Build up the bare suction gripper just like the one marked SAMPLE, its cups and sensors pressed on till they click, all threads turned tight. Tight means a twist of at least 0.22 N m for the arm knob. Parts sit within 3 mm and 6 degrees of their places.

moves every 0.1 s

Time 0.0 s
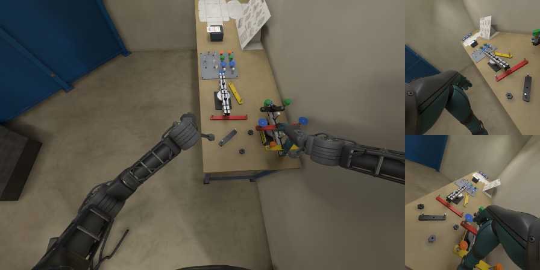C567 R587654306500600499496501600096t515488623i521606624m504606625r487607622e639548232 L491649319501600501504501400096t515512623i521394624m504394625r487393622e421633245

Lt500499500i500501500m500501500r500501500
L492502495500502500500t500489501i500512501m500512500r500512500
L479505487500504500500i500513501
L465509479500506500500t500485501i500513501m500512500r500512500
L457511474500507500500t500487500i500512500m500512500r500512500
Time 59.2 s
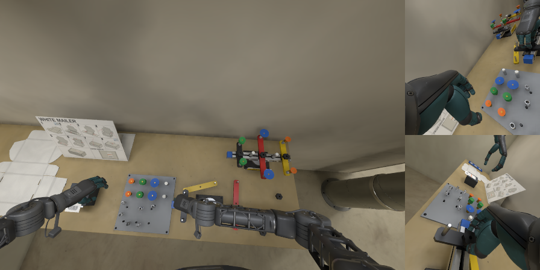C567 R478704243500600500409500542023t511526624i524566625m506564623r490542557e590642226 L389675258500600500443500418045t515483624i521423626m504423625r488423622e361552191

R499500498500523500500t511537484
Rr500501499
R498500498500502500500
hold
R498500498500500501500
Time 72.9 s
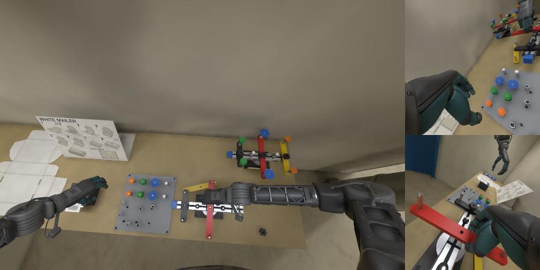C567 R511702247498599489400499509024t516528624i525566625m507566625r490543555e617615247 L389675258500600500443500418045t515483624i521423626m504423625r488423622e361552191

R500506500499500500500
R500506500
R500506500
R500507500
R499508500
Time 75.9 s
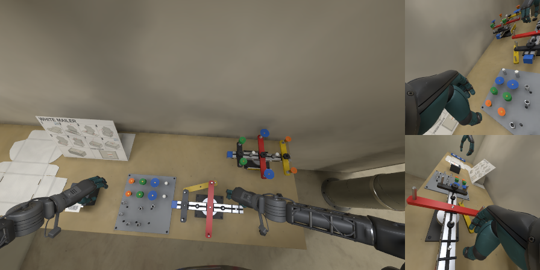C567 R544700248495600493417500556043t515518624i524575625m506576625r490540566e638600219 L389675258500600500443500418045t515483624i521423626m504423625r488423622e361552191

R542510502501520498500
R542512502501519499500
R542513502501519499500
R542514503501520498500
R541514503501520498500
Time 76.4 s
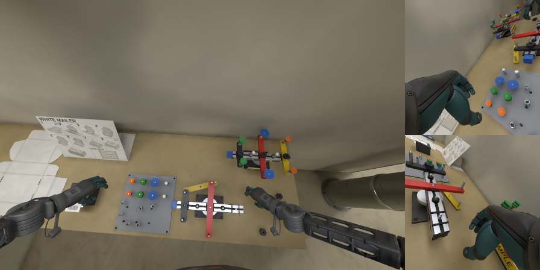C567 R566707249496600496443501582043t515518624i524575625m506576625r490540566e641593208 L389675258500600500443500418045t515483624i521423626m504423625r488423622e361552191

R542514503501519499500e502493495
R542514503501519499500
R542513503501520499500
R541514501500520499500
R542514502500520498500
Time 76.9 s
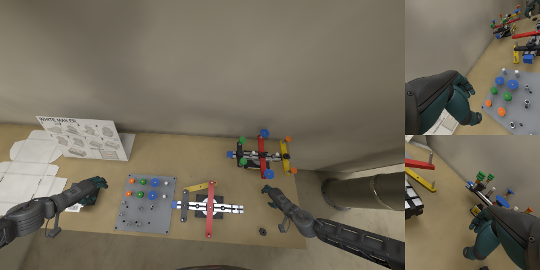C567 R589714250497600498475501597043t515518624i524575625m506576625r490540566e642591205 L389675258500600500443500418045t515483624i521423626m504423625r488423622e361552191

R542513503500519498500
R541513502501519499500
R541513503501519499500
R538514502500518498500
R528514502500513498500
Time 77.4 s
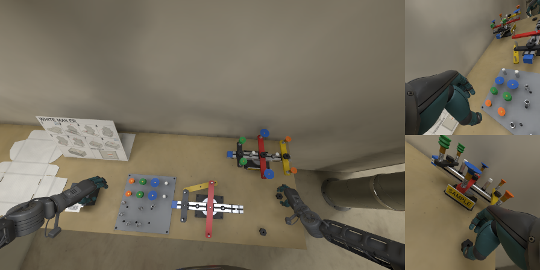C567 R609721251498600499507501600043t515518624i524575625m506576625r490540566e642592203 L389675258500600500443500418045t515483624i521423626m504423625r488423622e361552191

R515514500500507499500
R506509500
hold
hold
hold
hold
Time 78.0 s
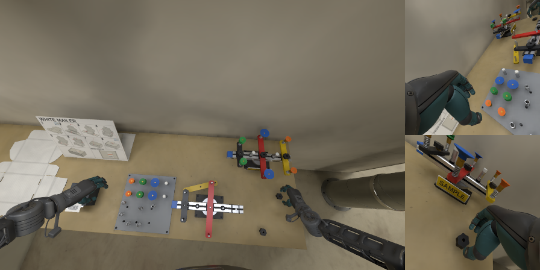C567 R615725252500600499516501599043t515518624i524575625m506576625r490540566e640596202 L389675258500600500443500418045t515483624i521423626m504423625r488423622e361552191

R496509500501501500500
R493517500
R493518500500501500500
R498513500
R500507500
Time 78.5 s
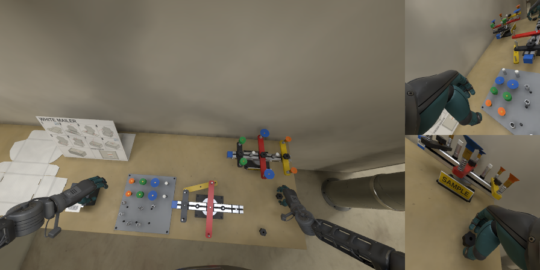C567 R613732252500600500517500599043t515518624i524575625m506576625r490540566e637603199 L389675258500600500443500418045t515483624i521423626m504423625r488423622e361552191

hold
hold
Rt500506500i500496500m500495500
hold
Ri500496500
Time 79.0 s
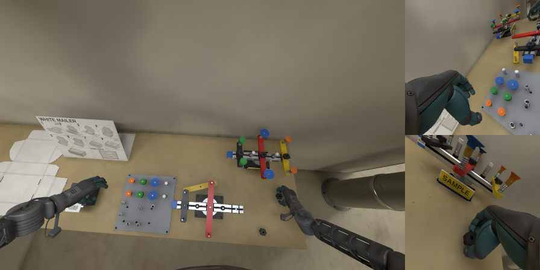C567 R613732252500600500517500599036t515521624i524573625m506573625r490540566e637603199 L389675258500600500443500418045t515483624i521423626m504423625r488423622e361552191

Rt500504500i500496500m500496500
Rt500504500i500496500m500496500
Ri500496500m500496500
Rt499500500i500501500m501500500
Rt500506498i500498499m500498499
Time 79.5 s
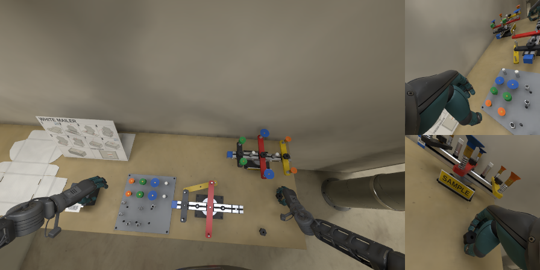C567 R613732252500600500517500599030t515524625i524570625m506569625r490540566e637603199 L389675258500600500443500418045t515483624i521423626m504423625r488423622e361552191

Rt501513497i499495499m500495498r500500497
Rt502518495i499492498m500492497
R500499500t501516496r500500497
R497492499500497500500i499491498m500491497r500500497
R492485499500494500500
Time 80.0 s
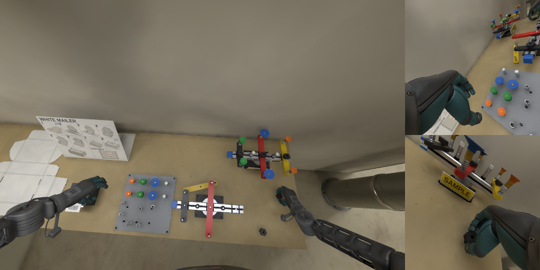C567 R612730251500600500514500599027t515526624i524568625m507569625r490540561e637602199 L389675258500600500443500418045t515483624i521423626m504423625r488423622e361552191

R483483498500489500500t501513497i499493499m499493498r500500497
R475484497500484500500t501510498i499495499m499494499r500501497
R471485496500481500500
R471485496500481500500r500501497
R470485497500481500500i500495499r500501498
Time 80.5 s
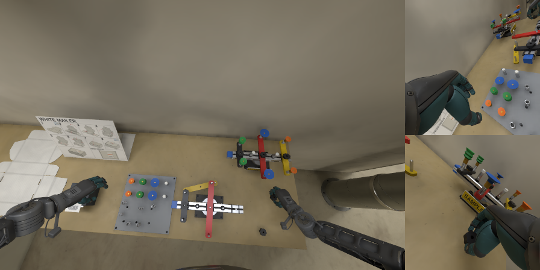C567 R600722250500600500487500599028t515526624i523568625m506568625r490541558e640596202 L389675258500600500443500418045t515483624i521423626m504423625r488423622e361552191

R471484497500481500500
R471484496500481500500
R471485496500481500500
R470485497500481500500t501511497r500501499
R471485497500481500500
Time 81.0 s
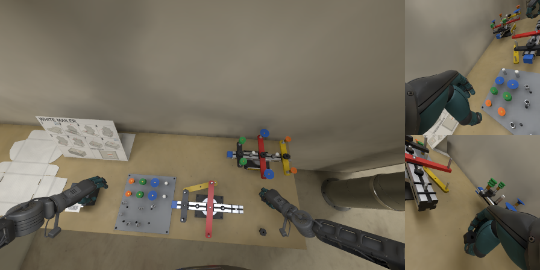C567 R582713248501600500451500587027t516526624i524568625m506568625r490543556e642592205 L389675258500600500443500418045t515483624i521423626m504423625r488423622e361552191

R471484496500481500500
R471484497499481500500
R471485497499481500500
R471485497500481500500
R470484496500481500500
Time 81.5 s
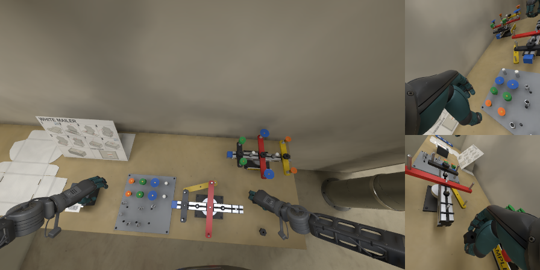C567 R567705247501600500424500565027t516526624i524568625m506568625r490543556e643590210 L389675258500600500443500418045t515483624i521423626m504423625r488423622e361552191

R470484497500481500500
R471486497500480500500
R471488496500480500500
R471490496500481500500
R471491496499481500500e493508525
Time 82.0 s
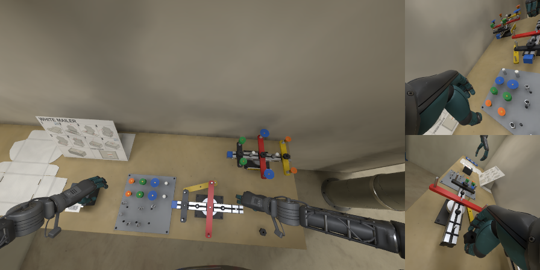C567 R551698245500600501406500535027t516526624i524568625m506568625r490543556e641592218 L389675258500600500443500418045t515483624i521423626m504423625r488423622e361552191

R471493496499481500500e491509528
R471494497500481500500t501512498i499494499m500494498
R470496496500481500500t501513497m500494497
R470497497500480500500
R470497497500480500500m500493497
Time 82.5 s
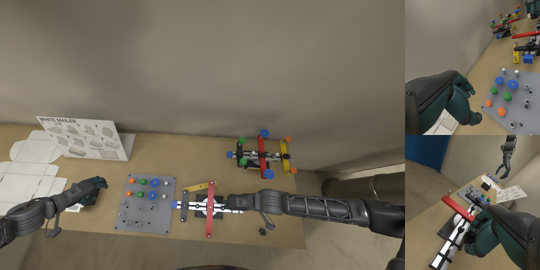C567 R535696243500600501400500499027t516526624i524568625m506568625r490543556e635598233 L389675258500600500443500418045t515483624i521423626m504423625r488423622e361553192

R471498497499481500500
R471499497499481500500t501514496i499493498
R470500497500481500500
R470501497500481500500
R471502496500482500500t500511498i499495499m500495499
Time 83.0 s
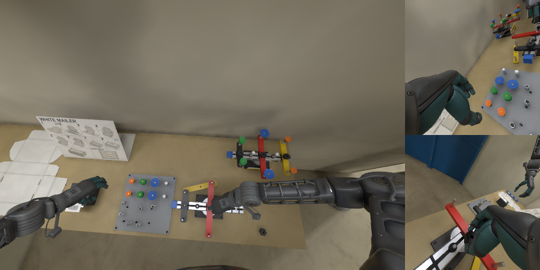C567 R520696242500600500407500465027t516526624i523568625m506568625r490543556e622605251 L389675258500600500443500418045t515483624i521423626m504423625r488423622e361552192

R472503497500482500500m500494498
R475504497500484500500
R482507499500489500500m500494498e474505520
R491510499500494500500t501511497
R497507500
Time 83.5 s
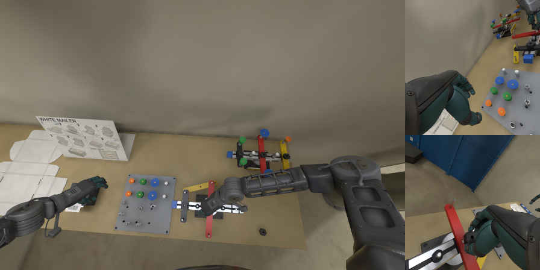C567 R510699241500600501416500446028t515526624i523568625m506568625r490543556e608608263 L389675258500600500443500418045t515483624i521423626m504423625r488423622e361552191

R499503499
hold
hold
hold
R502502499498500500500
R502504498496500499500
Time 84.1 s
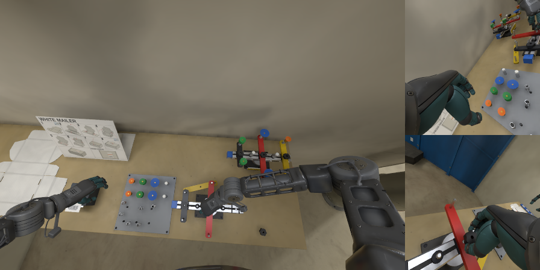C567 R510700240500600500416500446027t515526624i523568625m506568625r490543556e608609263 L389675258500600500443500418045t515483624i521423626m504423625r488423622e361552191

R502505499496500499500
R501506499
R501506499
R500506499500503500500
R500504500500517500500
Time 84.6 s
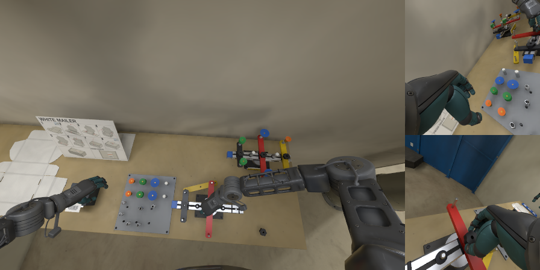C567 R511703240501600496415498447027t515526624i523568625m506568625r490543556e607610263 L389675258500600500443500418045t515483624i521423626m504423625r488423622e361552191

R501502499500532500500t501512497
R501502499500539500500t501514497i500494499
R501502499500541500500t502516496i500494498m500493498
R501502499500541500500i499493498
R501502499501541500500t503516496i499494498
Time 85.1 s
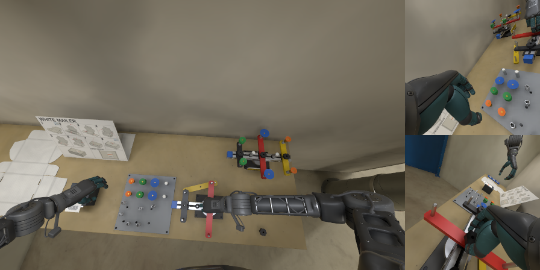C567 R511703239498600495401499510027t514526624i524567625m506568625r490543556e619620237 L389675258500600500443500418045t515483624i521423626m504423625r488423622e361552191

R501502499501541500500t504516496m500492498
R502502499501543500500
R502501499501540500500
R502499499501525500500
R502497500
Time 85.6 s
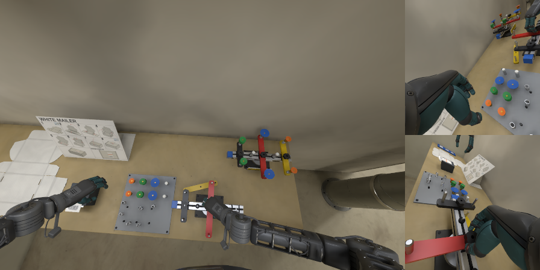C567 R511703239496600498427499569027t515527624i524568625m506569625r490543556e617629208 L389675258500600500443500418045t515483624i521423626m504423625r488423622e361552191

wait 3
R501499500t501509498i499494499m500494498
R501500500t500502500i500499500m500498500
Rt500498500i500502500m500502500
R499500500t500497500i500504500m500504500
R490499502501501498500t500494500i500506500m500506500r500499501
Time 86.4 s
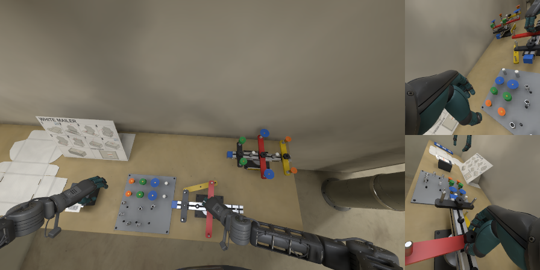C567 R511703239496600498428498569031t516525624i524571625m506571626r490543556e617630207 L389675258500600500443500418045t515483624i521423626m504423625r488423622e361552191

R480499504501500496500t499493500m500505500r500498505
R478499506501500497500i500502500m500503500r500499505
R482499508r500499505
R488499512m500499500r500499505
R491499516t499509500r500499505
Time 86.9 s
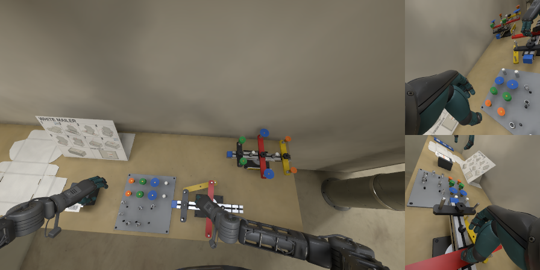C567 R502703242500600499428501570050t518510625i524575625m506576626r490541562e608636209 L389675258500600500443500418045t515483624i521423626m504423625r488423622e361552192

R498499519t497511499e498501513
R505499520t493512499r500500502
R513500518t490510499
R518500514t488506500
R520500504t486498500
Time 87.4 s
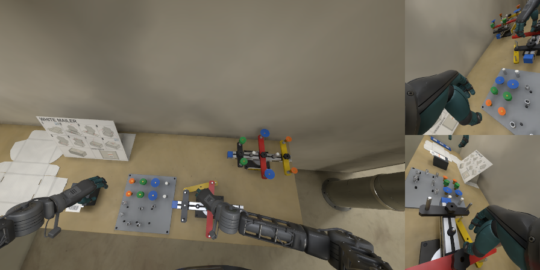C567 R504702249500600500429500570033t517528623i524575625m506575626r490540566e610635213 L389675258500600500443500418045t515483624i521423626m504423625r488423622e361552191

R517502494t492494500
R511501489t495492500
R507500486t499492501
R501500485t502493501
R495501486t504495501
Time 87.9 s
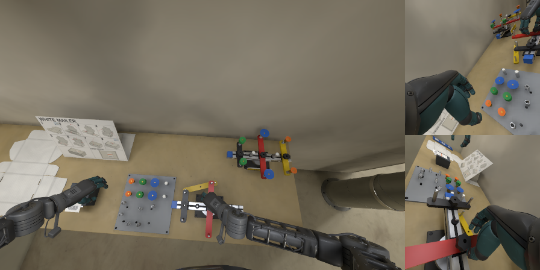C567 R510702245500600500428500570040t508520623i524575625m506575626r490540566e614632209 L389675258500600500443500418045t515483624i521423626m504423625r488423622e361552191

R489500489t505497501
R486500493t507499501
R484500498t508503501
R484500505t509506500
R487499512t506509500
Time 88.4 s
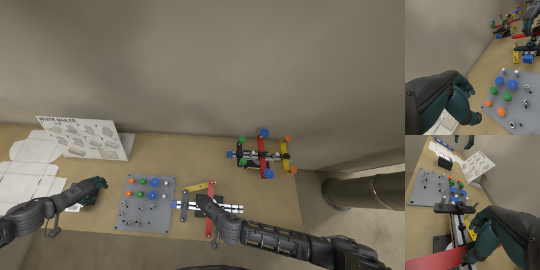C567 R504703241500600499428501570051t513509625i524575625m506575626r490540566e609635208 L389675258500600500443500418045t515483624i521423626m504423625r488423622e361552192

R492499517t503512499
R499499519t499513499
R506500520t495512499
R513501515
R518501511t490501500e513491508
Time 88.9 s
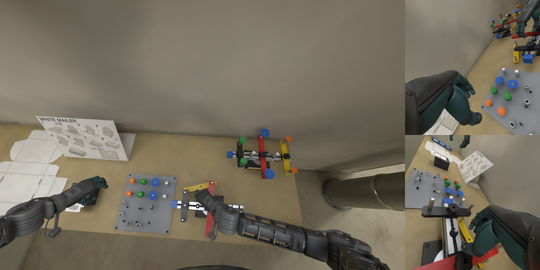C567 R503702248499600499429500570033t523527623i524575625m506575626r490540566e608636212 L389675258500600500443500418045t515483624i521423626m504423625r488423622e361552191

R519501502t489496500e514489504
R518502495t490491501
R513502488t493488501
R507502485t498486502
R500501484t501489501
